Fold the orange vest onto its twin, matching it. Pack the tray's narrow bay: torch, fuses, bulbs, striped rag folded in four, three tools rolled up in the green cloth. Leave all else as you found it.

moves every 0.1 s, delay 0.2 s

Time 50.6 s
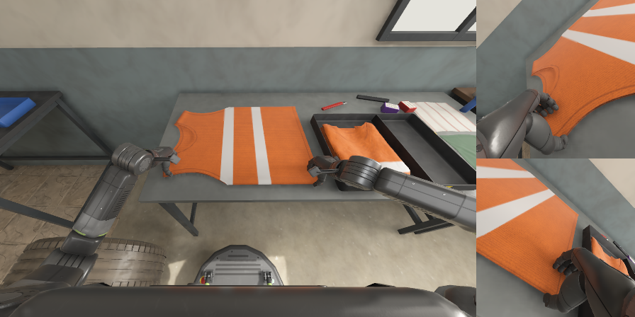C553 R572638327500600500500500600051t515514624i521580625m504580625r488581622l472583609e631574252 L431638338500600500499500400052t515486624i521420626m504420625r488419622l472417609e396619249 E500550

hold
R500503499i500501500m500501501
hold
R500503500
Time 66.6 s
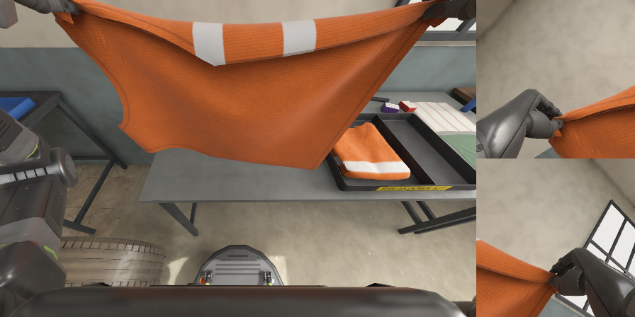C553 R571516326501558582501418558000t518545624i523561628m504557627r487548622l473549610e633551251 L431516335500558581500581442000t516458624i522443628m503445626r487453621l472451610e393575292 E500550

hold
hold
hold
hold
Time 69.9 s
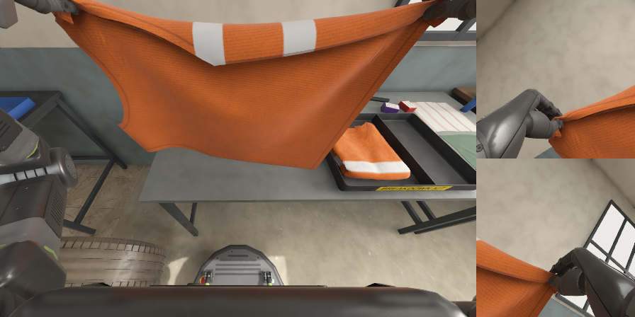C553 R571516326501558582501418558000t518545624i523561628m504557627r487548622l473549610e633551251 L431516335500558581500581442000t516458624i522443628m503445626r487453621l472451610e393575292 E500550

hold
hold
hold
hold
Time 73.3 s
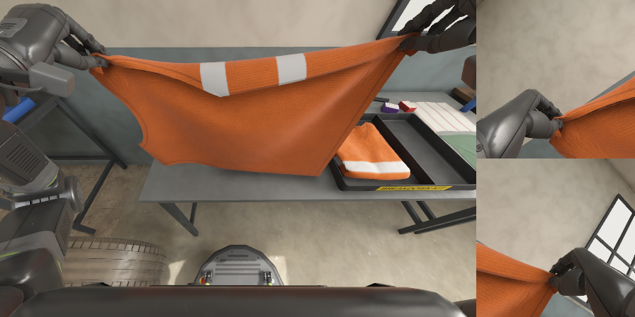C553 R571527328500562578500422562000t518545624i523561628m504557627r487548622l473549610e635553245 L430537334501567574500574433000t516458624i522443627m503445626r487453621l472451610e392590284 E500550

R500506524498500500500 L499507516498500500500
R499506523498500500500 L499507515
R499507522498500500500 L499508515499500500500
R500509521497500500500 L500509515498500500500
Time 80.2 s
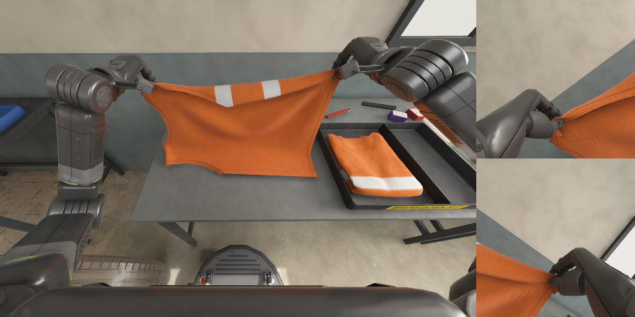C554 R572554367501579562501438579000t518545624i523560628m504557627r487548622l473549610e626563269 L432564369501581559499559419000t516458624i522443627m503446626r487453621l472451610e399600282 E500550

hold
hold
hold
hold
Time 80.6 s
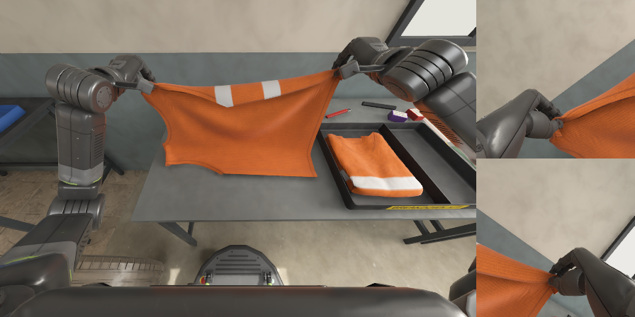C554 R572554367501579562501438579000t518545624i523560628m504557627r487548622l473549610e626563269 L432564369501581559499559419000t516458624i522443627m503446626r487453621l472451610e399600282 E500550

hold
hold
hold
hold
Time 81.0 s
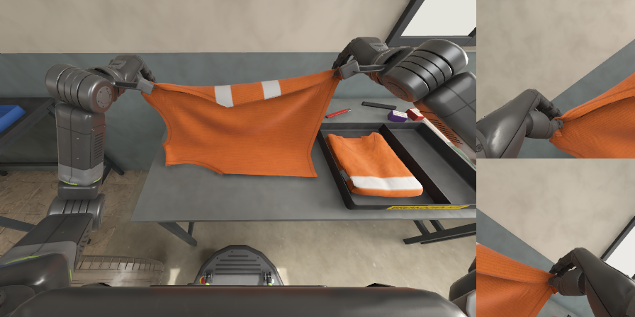C554 R572554367501579562501438579000t518545624i523560628m504557627r487548622l473549610e626563269 L432564369501581559499559419000t516458624i522443627m503446626r487453621l472451610e399600282 E500550

hold
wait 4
R499498497 L500499498 B501500500
R499498495 L500499495 B503500500
R500499493 L499499493 B505500500
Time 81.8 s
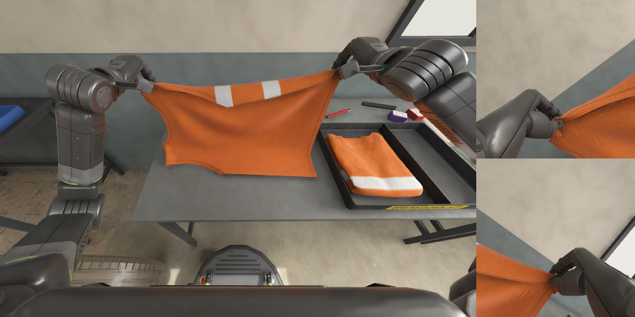C554 R572554367501579562501438579000t518545624i523560628m504557627r487548622l473549610e626563269 L432564369501581559499559419000t516458624i522443627m503446626r487453621l472451610e399600282 E500550

R500499491 L499499491 B508500500
R500499489 L499499489 B510500500
R500499487 L499499487 B512500500
R499499485 L499499485 B514500500
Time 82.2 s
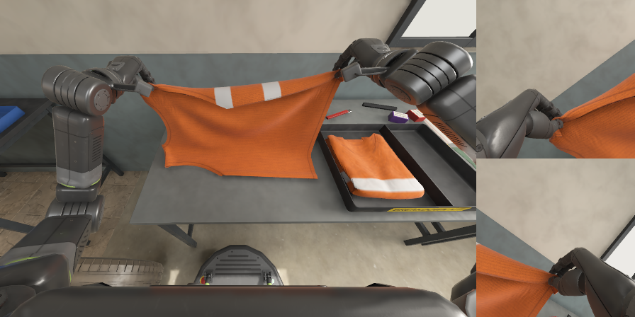C553 R572554365501579562501438579000t518545624i523560628m504557627r487548622l473549610e626563268 L432564367501581559499559419000t516458624i522443627m503446626r487453621l472451610e399601281 E500550

R499498483 L499499483 B515500500
R500499484 L500500484 B514500500
R500499484 L500499484 B514500500
R500498484 L500498484 B514500500
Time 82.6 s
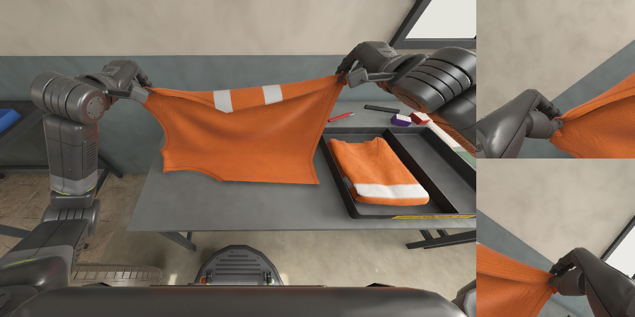C552 R576552363500579562500438579000t518545624i523560628m504557627r487548622l473549610e633560268 L435562363500581559500559419000t516458624i522443627m503446626r487453621l472451610e402600280 E500550

R499498485 L499499485 B512500500
R500499488 L499499488 B510500500
R499499489 L499498489 B508500500
R500499492 L499498492 B505500500
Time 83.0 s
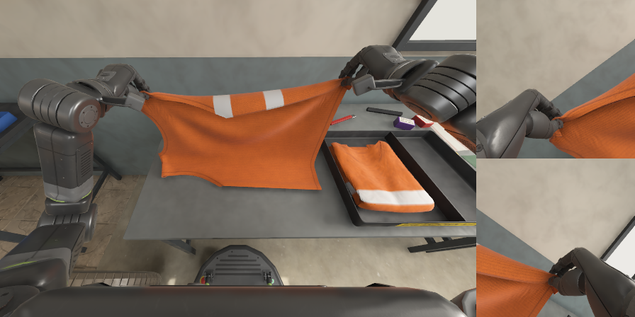C553 R573555355501579562501438579000t518545624i523560628m504557627r487548622l473549610e631561261 L433565356501581559499559419000t516458624i522443627m503446626r487453621l472451610e397603276 E500550

B502500500
R500498497
R499498498 L500499498
hold
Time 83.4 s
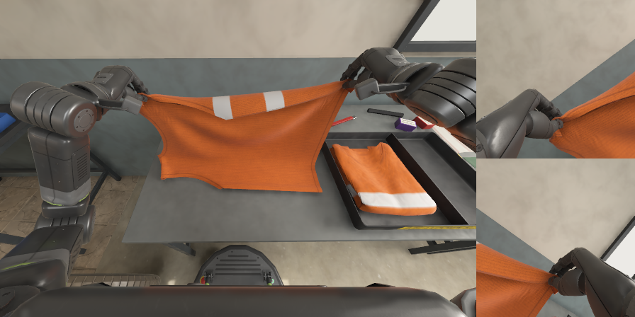C553 R574554351501579562501438579000t518545624i523560628m504557627r487548622l473549610e633559258 L433564353501581559499559419000t516458624i522443627m503446626r487453621l472451610e397602274 E500550

hold
hold
hold
hold
hold
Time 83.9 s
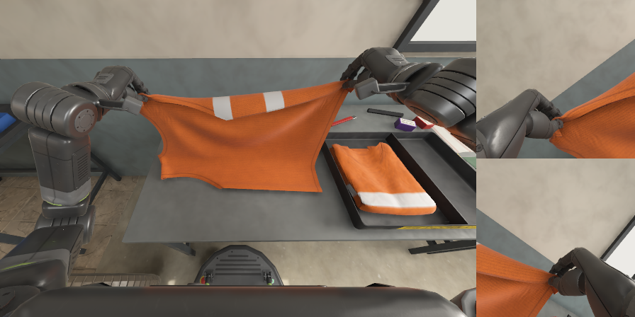C553 R573554351501579562501438579000t518545624i523560628m504557627r487548622l473549610e633559259 L433564353501581559499559419000t516458624i522443627m503446626r487453621l472451610e397602274 E500550

R500502501 L499501501
R500505504499500500500 L499504504499500500500
R499509507498500500500 L499508507
R499511509498500500500 L500510509499500500500
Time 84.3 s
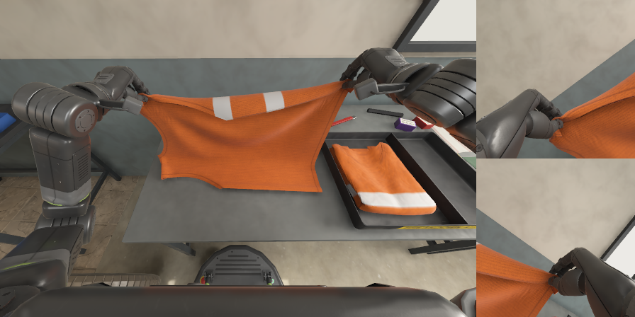C553 R574555352501579561501439579000t518545624i523560628m504557627r487548622l473549610e633560259 L433565353501581559499559419000t516458624i522443627m503446626r487453621l472451610e397603274 E500550

R500514512497500500500 L500513512498500500500
R500517514497500500500 L500515514498500500500
R500519516497500500500 L499517516498500500500
R500519516497500500500 L499517516498500500500
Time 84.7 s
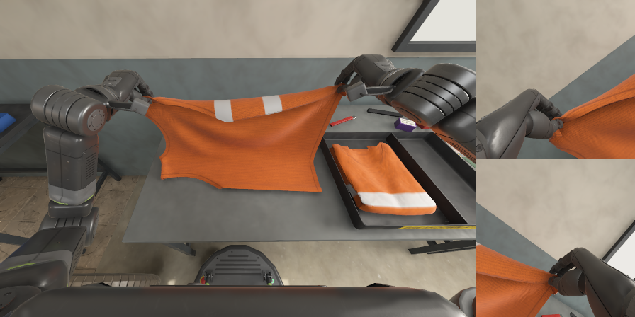C553 R574560356500581559501441581000t518544624i523560628m504557627r487548622l473549610e632561261 L433569357501582557499557418000t516458624i522443627m503446626r487453621l472451610e398604274 E500550

R499518516497500500500 L499517516497500500500
R499518516497500500500 L500517516
R500518517497500500500 L500517517498499500500
R500518517497500500500 L500517517498499500500
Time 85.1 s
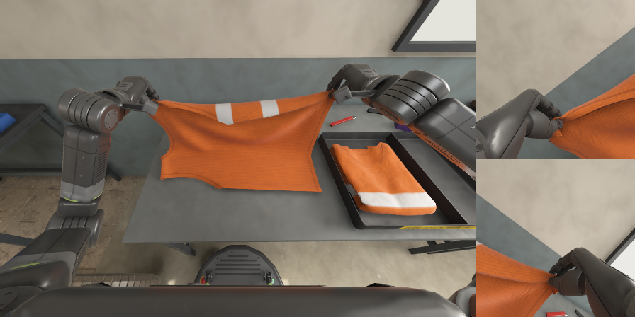C553 R574568363500584555501445584000t518544624i523560628m504556627r487548622l473549610e630565264 L433576364501584554499554416000t516458624i522443627m503446626r487453621l472451610e400605273 E500550

R500518517497500500500 L499517517498500500500
R500517516498500500500 L499517516498500500500
R500517517498500500500 L499517516498500500500
R500517517498500500500 L500517517498500500500
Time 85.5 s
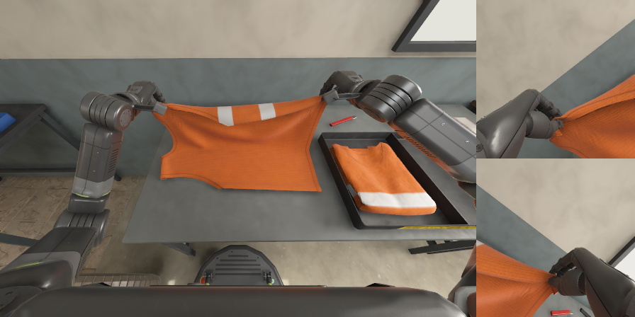C553 R574577370500586551501449586000t518544624i523560628m504556627r487548622l473549610e626569269 L433585372501586551499551414000t516458624i522443627m503446626r487453621l472451610e403607274 E500550

R499516518498500500500 L500516518498500500500
R499516517498500500500 L500517517498500500500
R500516517498500500500e492504511 L499517517498500500500
R500516517e492503511 L499517517498500500500
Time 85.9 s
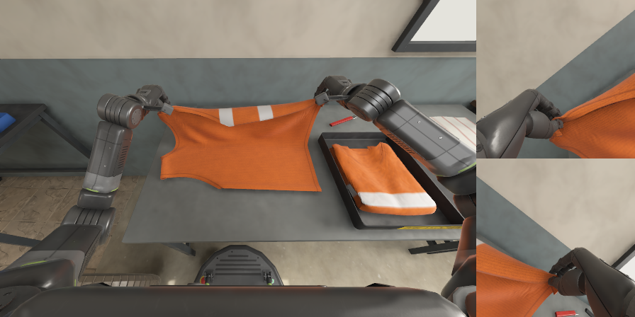C553 R574583377500587549501451587000t518544624i523560628m504556627r487548622l473549610e624572273 L434591378500587549499549413000t516458624i522443627m503446626r487453621l472451610e405607276 E500550

R500515518498501500500 L500516518498500500500
R500516518 L500516517498500500500
R500516518498500500500 L499516518498500500500
R500517517 L499516518498500500500
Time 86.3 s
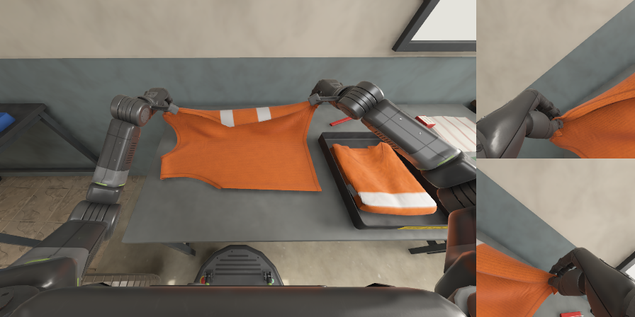C553 R574591385500589546501454589000t518544624i523560628m504556626r487548622l473549610e619574278 L434599386501589546499546411000t516458624i522443627m503446626r487453621l472451610e409607279 E500550

R499517517498500500500 L500516518498500500500
R500517517498500499500 L500516517498500500500
R499516517498500500500 L500515518498500500500
R500517516498500500500 L500516518498500500500
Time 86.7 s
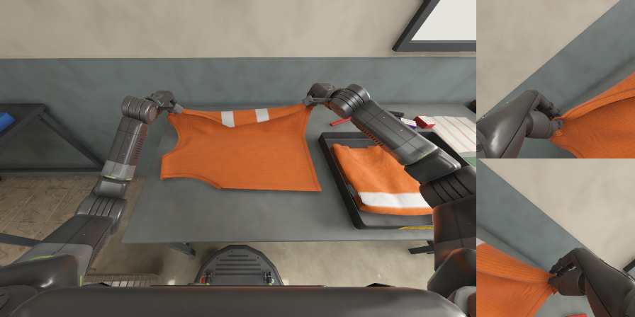C553 R574598391500590543501457590000t518544624i523560627m504556626r487548622l473549610e616576281 L434605393501590543499543410000t516458624i522443627m503446626r487453621l472451610e411606282 E500550

R500517516498500500500 L499515518
R500517517498500500500 L500515518498500500500
R499517517498500500500 L500514518
R500517516 L500514518498500500500
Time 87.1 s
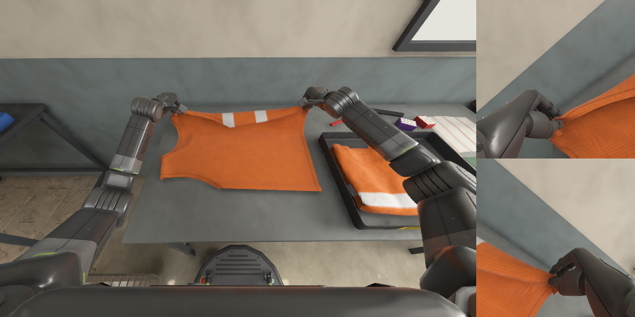C553 R574605398500591541501459591000t518544624i523560627m504556626r487548622l473549610e611578286 L434612400501591541499541409000t516458624i522443627m503446626r487453621l472451610e415604286 E500550

R500515514499500500500 L500513515498500500500
R500512511499500500500 L499510513
R500509508 L499507509
R500506505499501500500 L500504506
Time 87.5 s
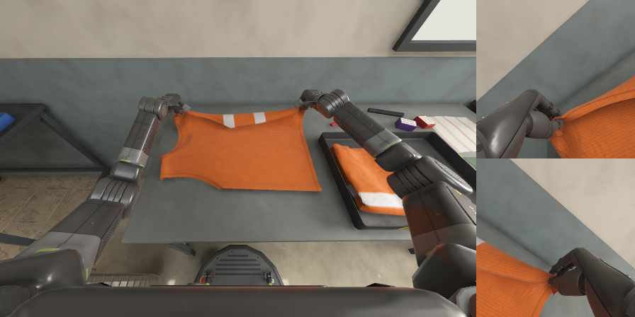C553 R574613405500592538500462592000t518544624i523560627m504556626r487548622l473549610e604580291 L434619408501593538499538407000t516458624i522443627m503446626r487453621l472451610e419600292 E500550

L500501503
R499499500 L499500500499500500500
R500499499500500499500 L499499499
hold
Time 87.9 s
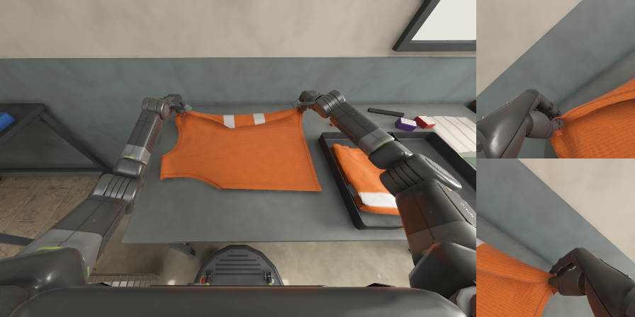C553 R574615407500593538501462593000t518544624i523560627m504556626r487548622l473549610e602580292 L434620410501593538499538407000t516458624i522444627m503446626r487453621l472451610e420599293 E500550

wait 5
R500499497499500500500 L499499498
R500500496 L499500497499500500500
R500502493498500500500 L499501496498499500500
R500504491497500500500 L500502496497500500500
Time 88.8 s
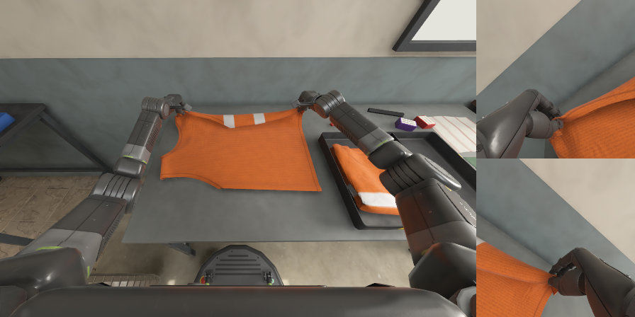C553 R574615407501593537501463593000t518544624i523560627m504556626r487548622l473549610e602580292 L434620410501593537499537407000t516458624i522444627m503446626r487453621l472451610e420599293 E500550

R500506490496500500500 L500503496496500500500
R500508489495500500500 L500504496495500501500
R500510490494500500500 L500505497494500500500
R500511492493500500500e499496502 L500506498494500500500
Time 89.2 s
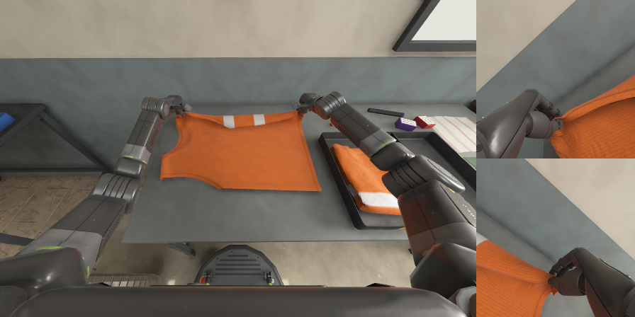C553 R574617404501594533501467594000t518544624i523560627m504556626r487548622l473549610e604580291 L434622408500594533499533406000t516458624i522444627m503446626r487453621l472451610e421598293 E500550

R499512494493500500500 L500508499494500500500
R499512496493500500500 L500508501494500500500
R500513496493500500500 L500508503493500500500
R500512497494500500500 L500507504493500500500
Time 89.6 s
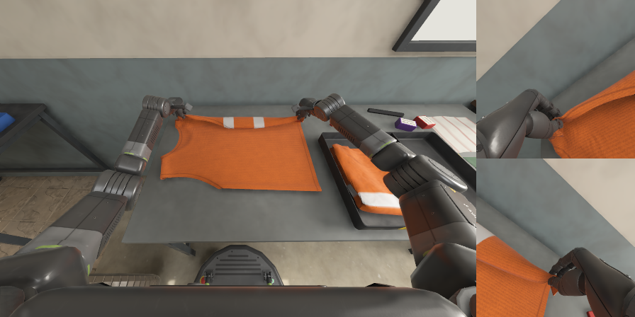C553 R574623401501597524501475597000t518544624i523560627m504556626r487548622l473549610e603580292 L434625408500597525499525403000t516458624i522444627m503446626r487453621l472451610e422596296 E500550

R500511498495500500500 L500507504494500500500
R500510499496500500500 L500505503496500500500
R499507499497500500500 L500503502497500500500
R499504499497500500500 L499502501
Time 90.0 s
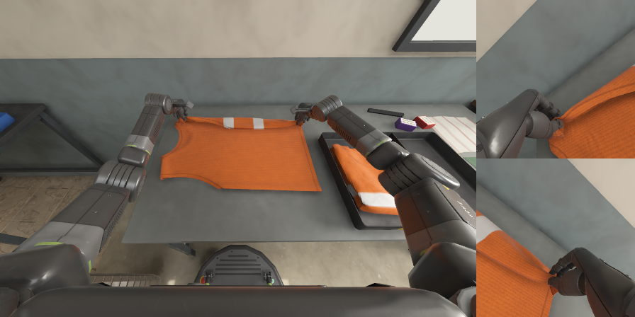C553 R574628400500598517501483598000t518544624i522559627m504556626r487548622l473549610e601580293 L434628409500598517499517402000t516458624i522444627m503446626r487453621l472451610e425592299 E500550

R500501499 L500501500499500500500
L500500499
hold
hold
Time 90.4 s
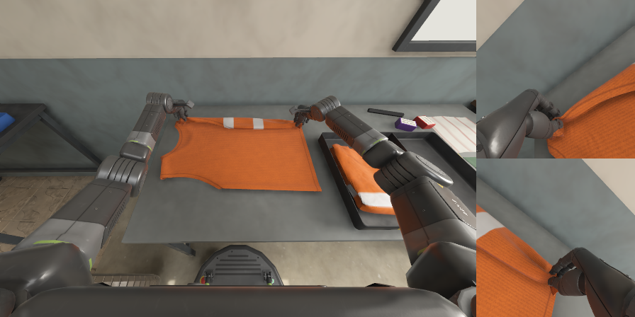C553 R574630400500599513501487599000t518544624i522559627m504556626r487548622l473549610e599580294 L434630410500599514499514401000t516458624i522444627m503446626r487453621l472451610e426590301 E500550

hold
R499497499 L500497499
R499495499501500500500 L500495499501500500500
R499491498502500500500 L500492498502500500500
R500488498503500500500 L499490497502500500500
R500485497504500500500 L499488497503500500500
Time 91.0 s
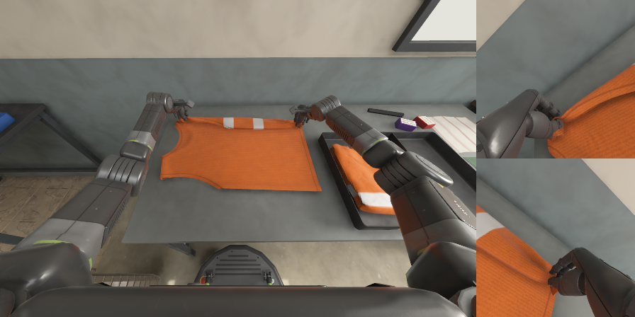C553 R574629400500599514501486599000t518544624i522559627m504556626r487548622l473549610e600580294 L434629410500599515499515401000t516458624i522444627m503446626r487453621l472451610e426590301 E500550

R500484497504500500500 L499486497504500500500
R499483497504500500500 L499486496504500500500
R499483496505500499500 L499486494504500500500
R499485493505500500500 L500489490504500500500
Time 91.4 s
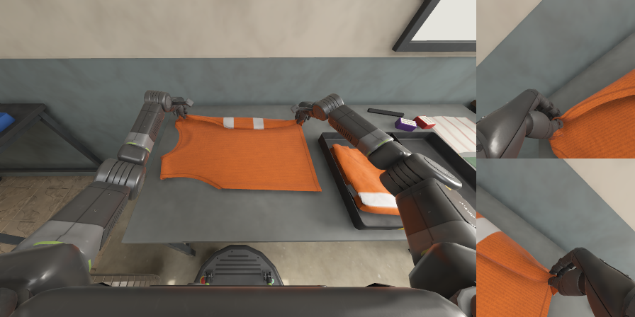C553 R574624399500598519501481598000t518544624i522559627m504556626r487548622l473549610e603579292 L434625410500598520499520402000t516458624i522444627m503446626r487453621l472451610e424592299 E500550

R500488490504500500500 L500491487504500500500
R500491487 L499493485
R499493485502500500500e511498491 L499495484502500500500
R499495484 L499497483
